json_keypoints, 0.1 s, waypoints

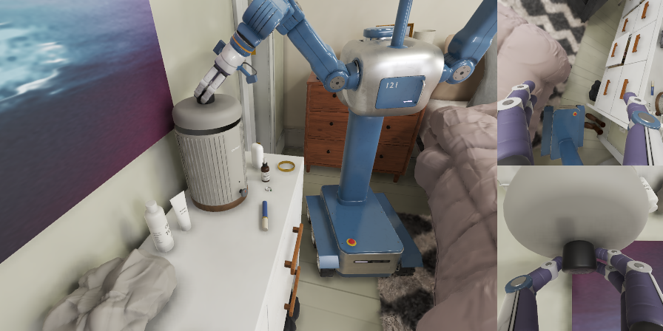R 473 -679 1166, -11 -69 -72, 99 -15 0, 41, tips 0 -31 145, 12 28 146, -12 26 146. L 570 195 1120, 37 -32 -87, 2 -94 35, 126, tips 0 75 145, 12 -74 147, -12 -74 147. Camera 1166 -520 1368, -84 -7 -54, -4 100 -7
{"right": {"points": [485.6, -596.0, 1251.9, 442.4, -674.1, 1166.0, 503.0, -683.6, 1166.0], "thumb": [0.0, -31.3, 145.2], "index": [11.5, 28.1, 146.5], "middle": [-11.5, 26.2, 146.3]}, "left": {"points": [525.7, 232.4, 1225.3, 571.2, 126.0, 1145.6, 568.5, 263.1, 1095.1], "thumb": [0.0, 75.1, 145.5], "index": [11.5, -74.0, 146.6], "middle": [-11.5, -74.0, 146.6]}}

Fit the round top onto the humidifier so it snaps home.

{"right": {"points": [485.4, -596.7, 1250.9, 449.7, -676.2, 1165.0, 497.0, -683.1, 1165.0], "thumb": [0.0, -6.7, 136.7], "index": [11.5, 8.3, 140.6], "middle": [-11.5, 7.4, 140.5]}, "left": {"points": [525.1, 232.2, 1225.5, 571.1, 126.0, 1145.8, 567.9, 263.0, 1095.2]}}
